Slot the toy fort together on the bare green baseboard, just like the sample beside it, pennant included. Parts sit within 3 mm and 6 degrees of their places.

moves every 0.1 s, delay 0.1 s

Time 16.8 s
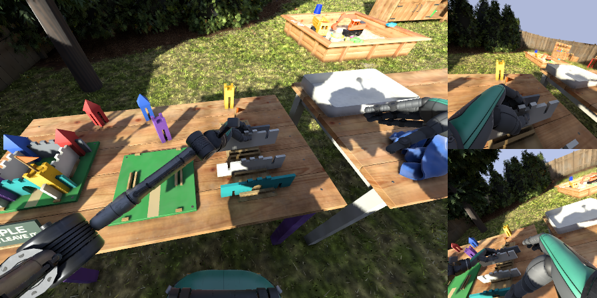C550 R584560316419557515518500598096t515488623i521606624m504606625r487607622l472604602e619558203 L519606354574565518515510402003t518459622i522440624m505442622r488432622l472430610e423590262 E500541

L460494485500482500500e490513467
L460498485500482500500e491512467
L459500486500482500500e492510468
L460501486500482500500e494508469
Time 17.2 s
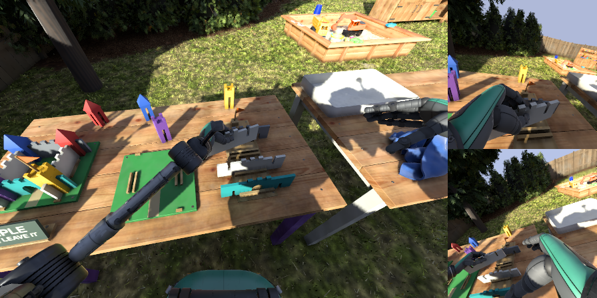C550 R584560316419557515518500598096t515488623i521606624m504606625r487607622l472604602e619558203 L502603348567565537540511409003t518459622i522440624m505442622r488432622l472430610e419595248 E500541

L460500486500482500500e496506470
L460500486500481500500e497505472
L460500486500481501500e497503474
L461501486500482501500e498502475
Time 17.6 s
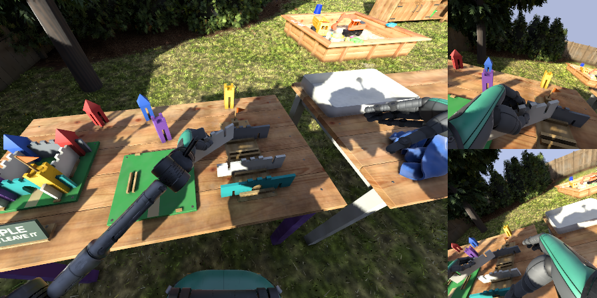C550 R584559316419557515518500598096t515488623i521606624m504606625r487607622l472604602e619558203 L484603343555564554563511423003t518459622i522440624m505442622r488432622l472430610e417597236 E500541

L461500486500482500500e499502477
L461500486500481500500e500502479
L461500486500481500500
L461501487499482500500
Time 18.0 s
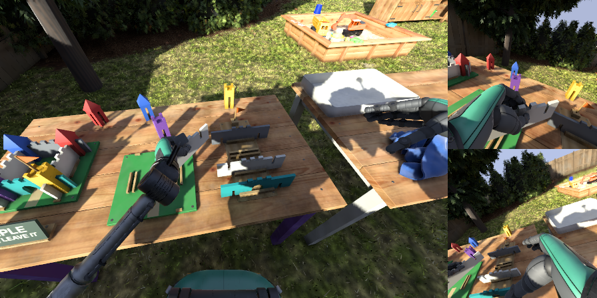C550 R584559316419557515518500598096t515488623i521606624m504606625r487607622l472604602e619558203 L466603338538564567581511443003t518459622i522440624m505442622r488432622l472430610e416598226 E500541

L461501487499482500500
L460500487500481501500e501500486
L460500487500481501500e500499488
L461500487500482500500e502500490
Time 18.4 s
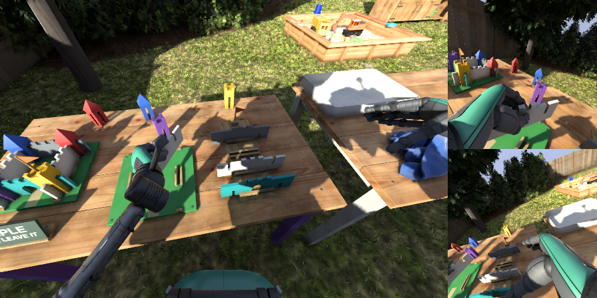C550 R584560316419557515518500598096t515488623i521606624m504606625r487607622l472604602e619558203 L448602333519564574594511467003t518459622i522440624m505442622r488432622l472430610e417598220 E500541

L461500488500482500500e504501491
L461502488500481500500e504501493
L462504488500482500500
L467511489499484500500
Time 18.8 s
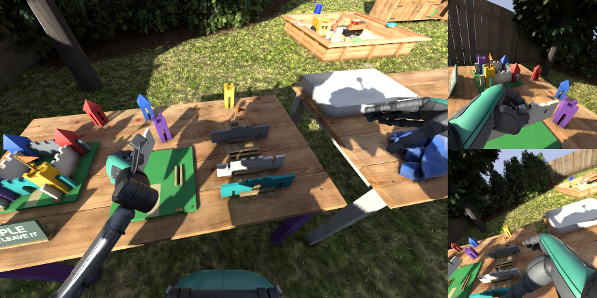C550 R584559316419557515518500598096t515488623i521606624m504606625r487607622l472604602e619558203 L431603328499564577599511493003t518459622i522440624m505442622r488432622l472430610e418598216 E500541

L474517492499487501500
L485520496500493501500
L495518499
L500512500
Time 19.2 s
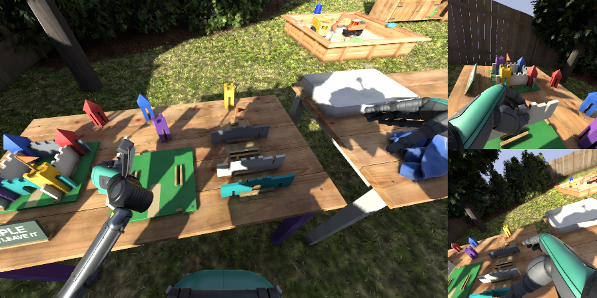C550 R584559316419557515518500598096t515488623i521606624m504606625r487607622l472604602e619558203 L421610325487564576599511507003t518459622i522440624m505442622r488432622l472430610e419598213 E500541

L501505500
L500501500
hold
hold
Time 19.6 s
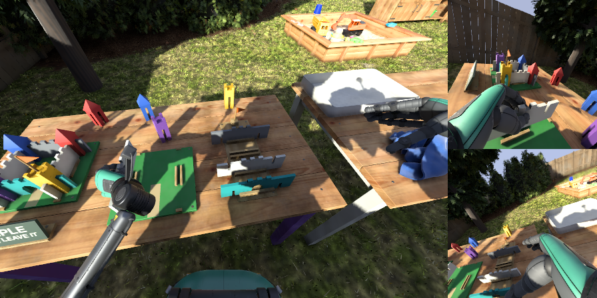C550 R584559316419557515518500598096t515488623i521606624m504606625r487607622l472604602e619558203 L421612325487564576599511507003t518459622i522440624m505442622r488432622l472430610e420598213 E500541

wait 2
L500504500501499501500e498499501
L500508501502499502500
L500508501502500502500
L500506500502500501500
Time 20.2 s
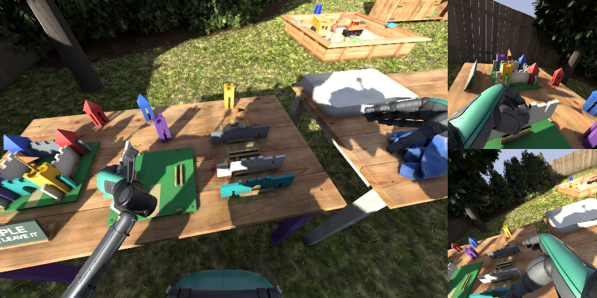C550 R584560316419557515518500598096t515488623i521606624m504606625r487607622l472604602e619558203 L421615325485563577599513508003t518459622i522440624m505442622r488432622l472430610e419598213 E500541

L500506499
L501505499
L500504499
L500504499499500500500
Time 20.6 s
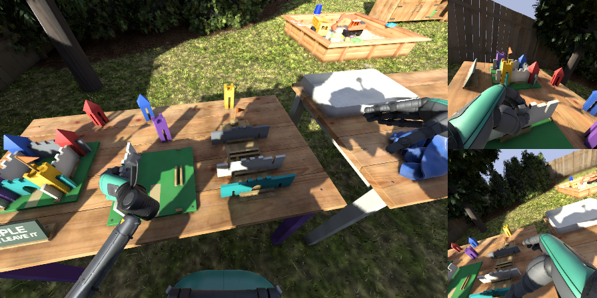C550 R584560316419557515518500598096t515488623i521606624m504606625r487607622l472604602e619558203 L421617325485561578599514508003t518459622i522440624m505442622r488432622l472430610e419598213 E500541

L500503499498500499500
L500502500498500499500
L499502501498500500500
L500502501
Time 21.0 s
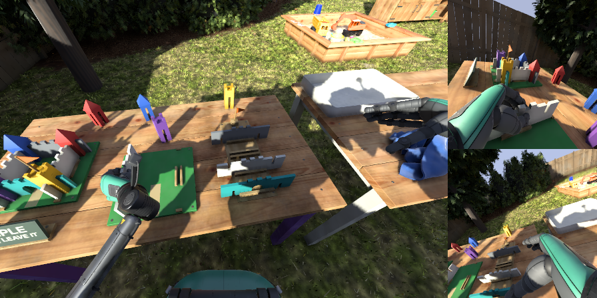C550 R584560316419557515518500598096t515488623i521606624m504606625r487607622l472604602e619558203 L421618325485563576599513508003t518459622i522440624m505442622r488432622l472430610e420598213 E500541

L500501501
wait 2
L500501500t501483492i499509497m500507496
L500502500t500494498i500503499m500503499
Lt500501500i500499500m500499500r500499500l500499500
L500501500t500501500i500499500m500499500r500498500l500498500
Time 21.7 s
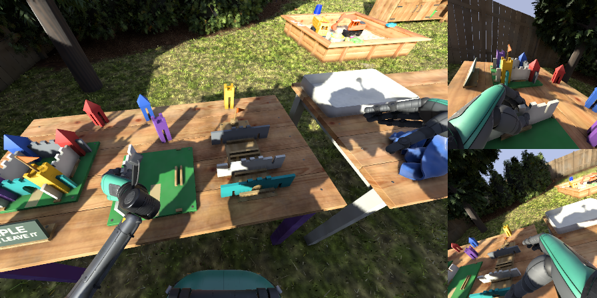C550 R584560316419557515518500598096t515488623i521606624m504606625r487607622l472604602e619558204 L421619326485564576599514508004t518460623i523439624m505442622r488432622l472430610e420598214 E500541

L500500500t500502500i500498500m500498500r500497500l500497500
L500497500t499502500i500498500m500498500r500497500l500497500
L500488500t499504500i500496500m500496500r500496500l500496500
L500478500500500500500t499504500i500497500m500497500r500499500l500499500
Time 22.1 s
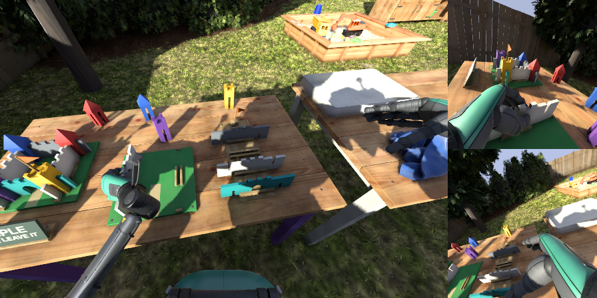C550 R584560316419557515518500598096t515488623i521606624m504606625r487607622l472604602e619558203 L421618325485564575599513508009t518463623i523437624m505440622r488429622l472426610e420598213 E500541

L500467500t499508501i499498501m500497502r500501500l500501500e496500507
L502460500500501500500t498507501i499499501m500497502r500504500l500504500e496500510
L511463501499505500500t498507501m499497502r500504500l500504500e498501510
L521472502497509500500i499499500m499497501l500503500e499501510
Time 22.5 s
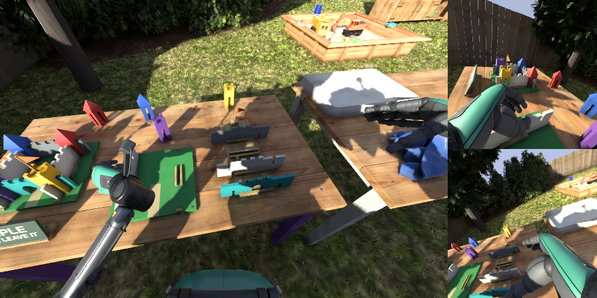C550 R584560316419557515518500598096t515488623i521606624m504606625r487607622l472604602e619558203 L422604325486564575599513507021t517470624i522434625m505435624r488430622l472428610e419598217 E500541

L531484504496514501500e499500509
L538494505496517501500m500499501e499500507
L540498504495518501500m500499501e499500507
L540500504495518501500e499501508
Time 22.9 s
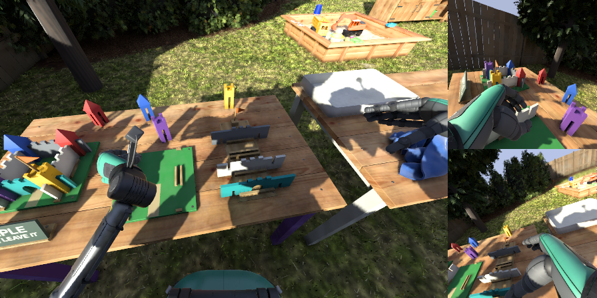C550 R584560316419557515518500598096t515488623i521606624m504606625r487607622l472604602e619558203 L437598327501569573598514485025t516473624i521433625m504433625r488432622l472430610e419599221 E500541

L539500505496518501500e500501510
L540500505496518500500e502501511
L540499505496518500500e503501512
L540500505496518500500e503501513
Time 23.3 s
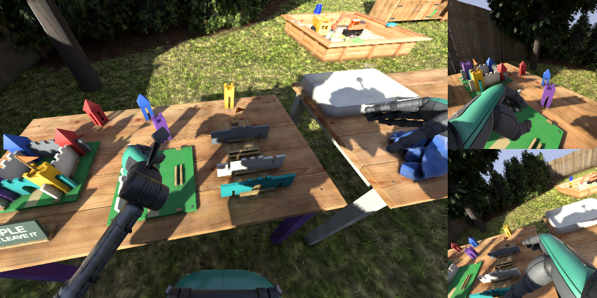C550 R584559316419557515518500598096t515488623i521606624m504606625r487607622l472604602e619558203 L455598329519574565590513459025t516473624i521433625m504433625r488432622l472430610e420599225 E500541

L541501505497518499500e503501513
L541500505498519499500
L541500505499519499500
L541500505499518498500
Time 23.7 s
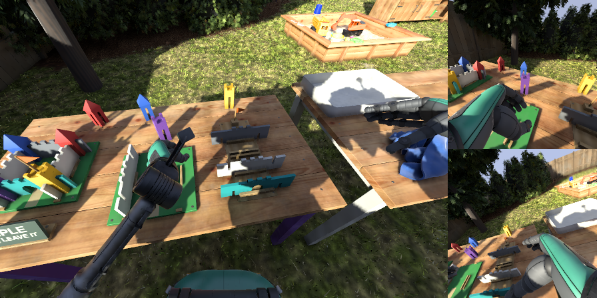C550 R584560316419557515518500598096t515488623i521606624m504606625r487607622l472604602e619558203 L473598330535576554576511436025t516473624i521433625m504433625r488432622l472430610e421600231 E500541

L541500505500518497500e503500515
L541500506501518497500e501499516
L540501506501518497500
L540501505501518496500
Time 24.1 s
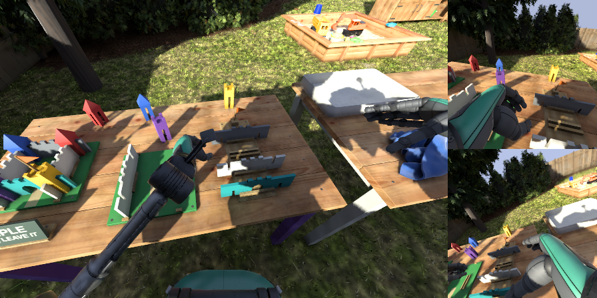C550 R584559316419557515518500598096t515488623i521606624m504606625r487607622l472604602e619558203 L492598332551575543556509418025t516473624i521433625m504433625r488432622l472430610e424599238 E500541

L540501505502518495500
L539500506503518495500
L539500506503518495500e502495520
L540501506502518495500
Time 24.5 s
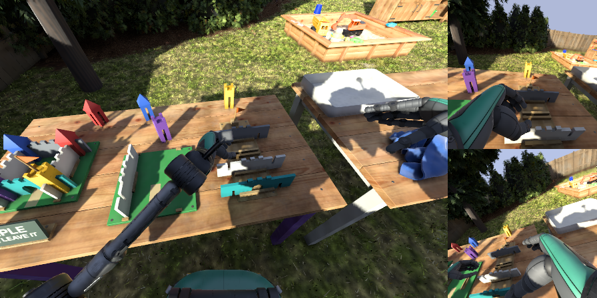C550 R584559316419557515518500598096t515488623i521606624m504606625r487607622l472604602e619558203 L510599334565570529533509406025t516473624i521433625m504433625r488432622l472430610e426598245 E500541

L538503506502517495500
L533505506502515496500
L522509504502510497500
L510512502
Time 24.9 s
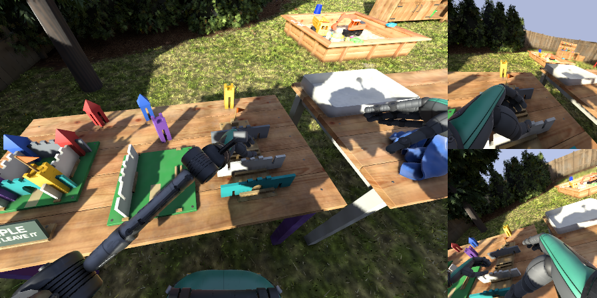C550 R584560316419557515518500598096t515488623i521606624m504606625r487607622l472604602e619558203 L526600335574566514510510401025t516473624i521433625m504433625r488432622l472430610e428597252 E500541

L504510500500501499500
L501505500
hold
L500501501500500500500
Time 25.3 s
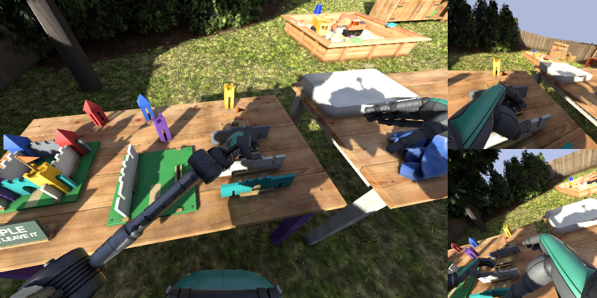C550 R584560316419557515518500598096t515488623i521606624m504606625r487607622l472604602e619558203 L527604335575565513508510401025t516473624i521433625m504433625r488432622l472430610e429597252 E500541

hold
hold
hold
L500507500
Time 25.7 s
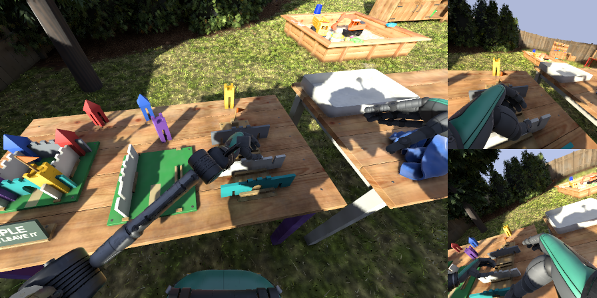C550 R584560316419557515518500598096t515488623i521606624m504606625r487607622l472604602e619558203 L528604336575565513508510401025t516473624i521433625m504433625r488432622l472430610e429597252 E500541

L500515500
L500522500
L500525500
L500523500
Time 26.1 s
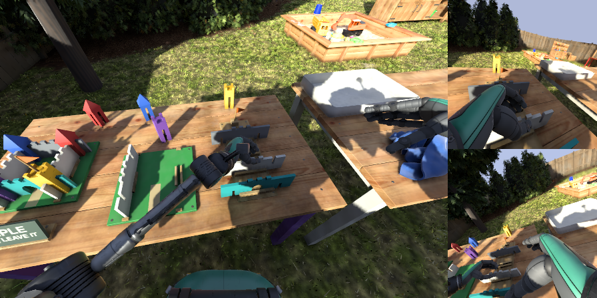C550 R584560316419557515518500598096t515488623i521606624m504606625r487607622l472604602e619558203 L528613336575565513508510401025t516473624i521433625m504433625r488432622l472430610e429598249 E500541

L500519500e498500499
L500515500e498499500
L499512500e500500498
L499506500e501501498
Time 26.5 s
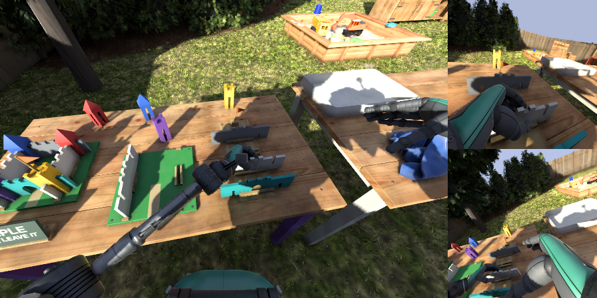C550 R584560316419557515518500598096t515488623i521606624m504606625r487607622l472604602e619558203 L528620336575565513508510401025t516473624i521433625m504433625r488432622l472430610e429598249 E500541

Le500501500
L500500500
hold
Lt500494501i500505501m500507500
Lt501484498i501511497m500511496
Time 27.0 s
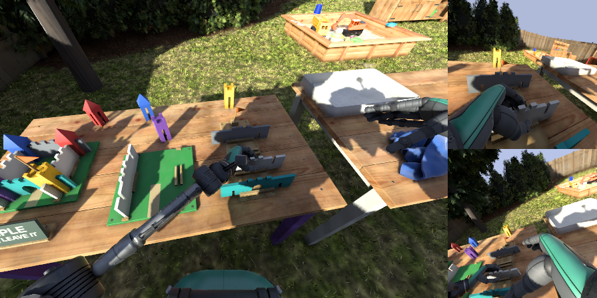C550 R584559316419557515518500598096t515488623i521606624m504606625r487607622l472604602e619558203 L527620336575565513508510401025t516473624i521433625m504433625r488432622l472430610e429598248 E500541

Lt502480495i501512496m501511495
Lt503478493i500511496m501511495
Lt504477490i499511495m501510494
Lt503476488m500510494
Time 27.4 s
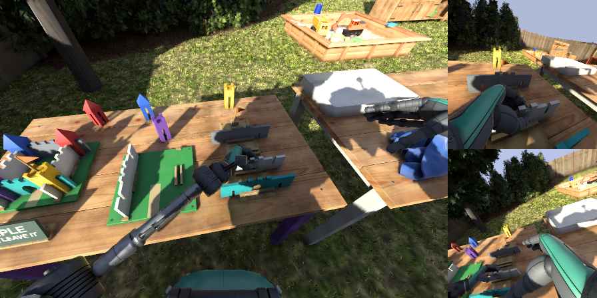C550 R584559316419557515518500598096t515488623i521606624m504606625r487607622l472604602e619558203 L527620335575565513508510401004t517461623i522441624m505443622r488432622l472430610e429598248 E500541

Lt503476488
hold
hold
Lt502477489
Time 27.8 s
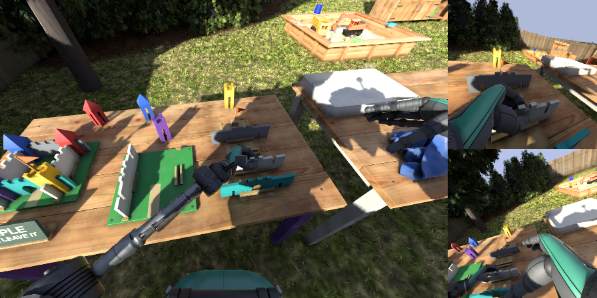C550 R584559316419557515518500598096t515488623i521606624m504606625r487607622l472604602e619558203 L528620336575565513508510401003t517460622i522441623m504443621r488432622l472430610e429598248 E500541

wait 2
L500490500
L499480500
L496474499500498500500
L492475498500495500500
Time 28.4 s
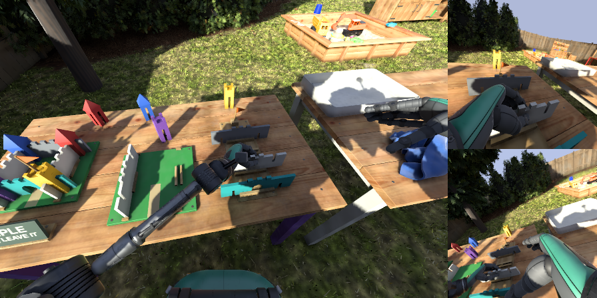C550 R584559316419557515518500598096t515488623i521606624m504606625r487607622l472604602e619558203 L527615336575565513508511401003t517460623i522440623m504443621r488432622l472430610e428598249 E500541

L485483497500489500500
L477491497500484500500
L474497496500482500500
L473499496500482500500
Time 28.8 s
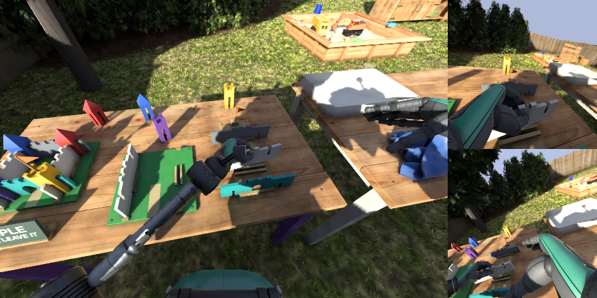C550 R584559316419557515518500598096t515488623i521606624m504606625r487607622l472604602e619558203 L519609335572565526526510404003t517460622i522440623m504443621r488432622l472430610e431601239 E500541

L474500496500481500500e510505474
L474500496500481501500e505502481
L474500496500481501500e501501487
L474500496500481500500e499501492
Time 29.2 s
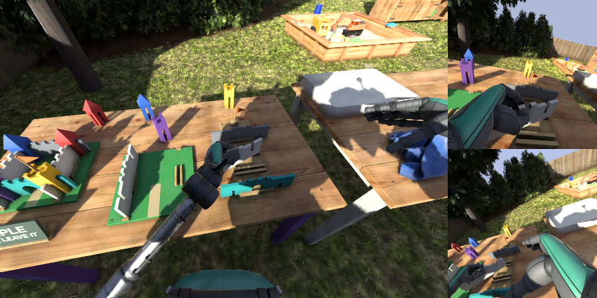C550 R584560316419557515518500598096t515488623i521606624m504606625r487607622l472604602e619558203 L508608334561565545551511415003t517460623i522440623m504443621r488432622l472430610e433602231 E500541

L474500496500481500500e499500495
L474500497500481500500e502500494
L475500497500481500500e503500497
L475500497500481500500e501501501
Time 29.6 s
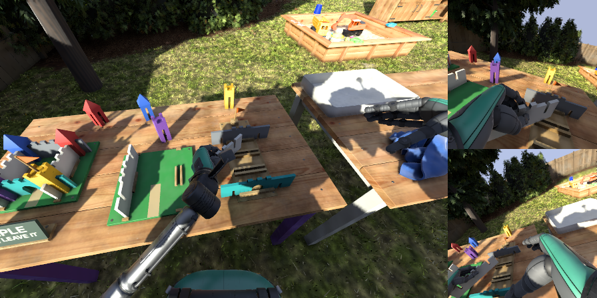C550 R584560316419557515518500598096t515488623i521606624m504606625r487607622l472604602e619558203 L496608334547565560573511432003t517460622i522440623m504443621r488432622l472430610e433603228 E500541

L475500497500482500500e503501501
L475500497499482500500e504500503
L475500498499481501500e502499508
L475500498500481501500e499499512
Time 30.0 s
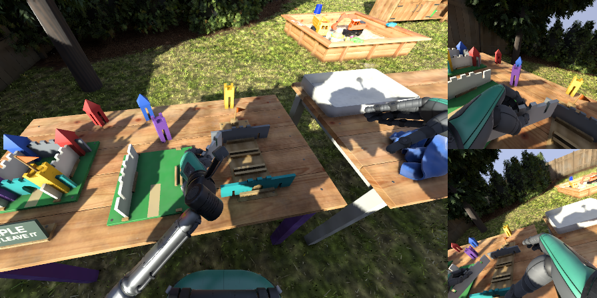C550 R584559316419557515518500598096t515488623i521606624m504606625r487607622l472604602e619558203 L484608333529565571588510454003t517460623i522440623m504443621r488432622l472430610e434603230 E500541

L475500498500481500500e499499512
L475500498500482500500e504500508
L475499499500482500500e509501505
L475501499500482500500
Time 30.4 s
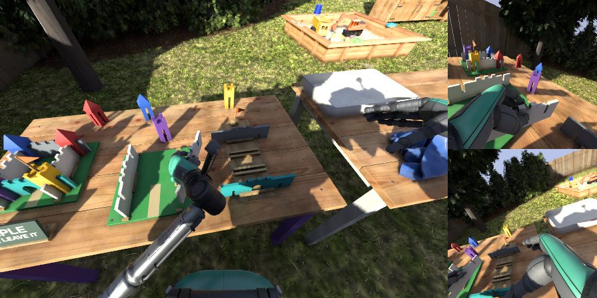C550 R584560316419557515518500598096t515488623i521606624m504606625r487607622l472604602e619558203 L472608332508564576597511480003t517460622i522440623m504443621r488432622l472430610e435603233 E500541

L477502499500482500500
L480504498500484501500
L486508499499490501500
L493511500500495500500
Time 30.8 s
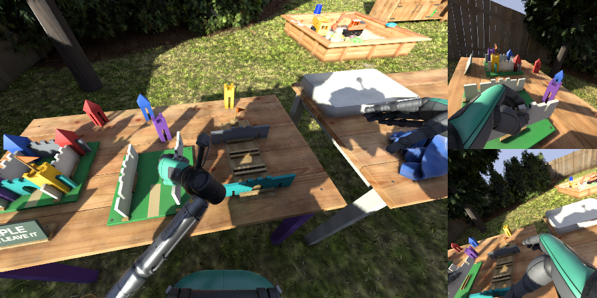C550 R584559316419557515518500598096t515488623i521606624m504606625r487607622l472604602e619558203 L462609332489564576599511504003t517460623i522440623m504443621r488432622l472430610e439603234 E500541

L497509500
L499504500500499500500
hold
hold
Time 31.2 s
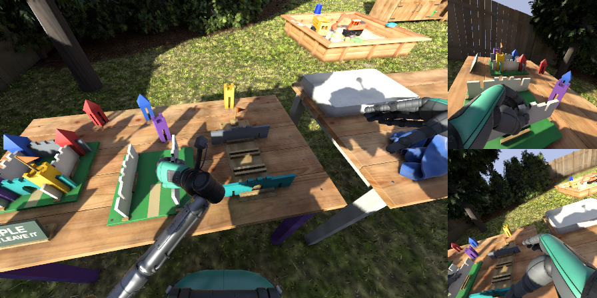C550 R584559316419557515518500598096t515488623i521606624m504606625r487607622l472604602e619558203 L461612332487564575599511507003t517460623i522440623m504443621r488432622l472430610e440603234 E500541

hold
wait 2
L499503500501501501500
L499506500502502501500
L500507499503501501500
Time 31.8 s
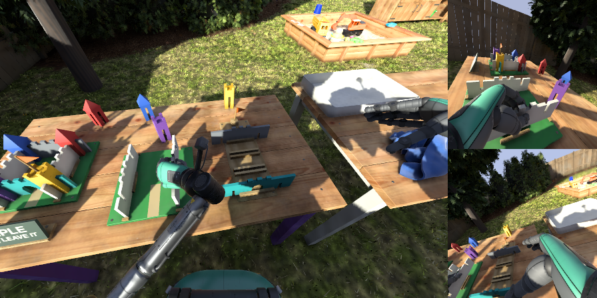C550 R584559316419557515518500598096t515488623i521606624m504606625r487607622l472604602e619558203 L461614332488563577599512506003t517460623i522440623m504443621r488432622l472430610e439603233 E500541

L500506499
L500505500501500501500
L500505500
L500505499
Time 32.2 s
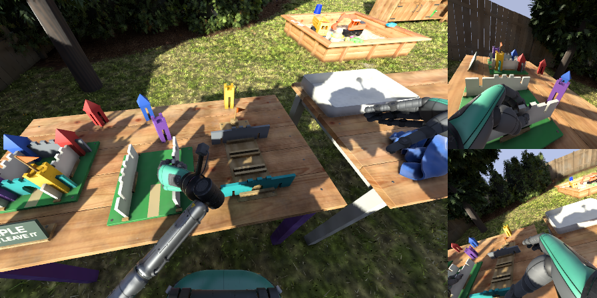C550 R584559316419557515518500598096t515488623i521606624m504606625r487607622l472604602e619558203 L461616332487561578599513506003t517460623i522440623m504443621r488432622l472430610e438603232 E500541

L500503498499500499500
L500502499
L500502501498500499500
L499502501498500500500
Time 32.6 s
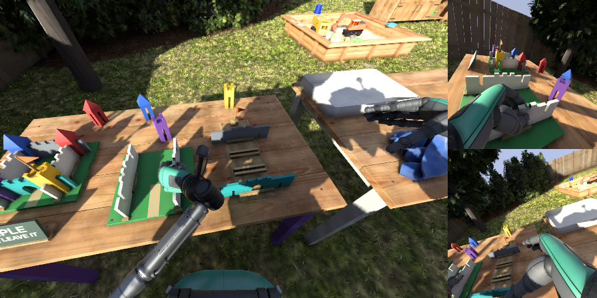C550 R584559316419557515518500598096t515488623i521606624m504606625r487607622l472604602e619558203 L461618332488563577599512506003t517460623i522440623m504443621r488432622l472430610e439603232 E500541

L499502501498500500500
L499501501
Le497499503
hold
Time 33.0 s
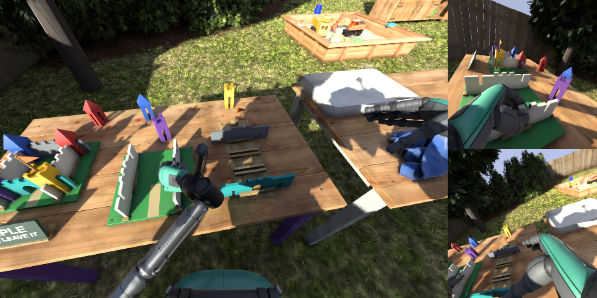C550 R584559316419557515518500598096t515488623i521606624m504606625r487607622l472604602e619558204 L461618332488564576599512506003t517460623i522440623m504443621r488432622l472430610e438603233 E500541

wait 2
L500501500t501482492i499509496m501507496
Lt500494498i500503499m500503499
Lt500501500i500499500m500499500r500499500l500499500
Lt500501500i500499500r500498500l500498500
L499500500t500502500i500498500m500498500r500497500l500497500
